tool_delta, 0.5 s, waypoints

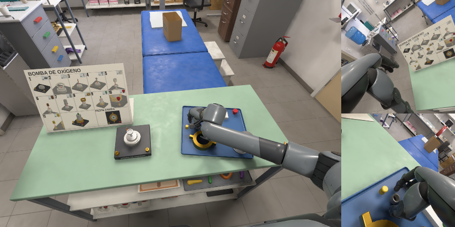R 117 658 475, 0 100 0, -31 0 95, 20, tips 17 21 124, 26 72 125, 6 44 75, -13 40 67. L -460 223 171, 0 100 -1, 43 -1 -90, 96, tips 17 13 122, 29 -106 123, 6 -107 125, -18 -107 121. Base. Head -8 50. Camera 678, 0 77 64, 100 0 0

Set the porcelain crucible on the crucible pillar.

R500500500500500500489t500509499i500493500m500500500r500500500 L500500500 B500500500 E500500
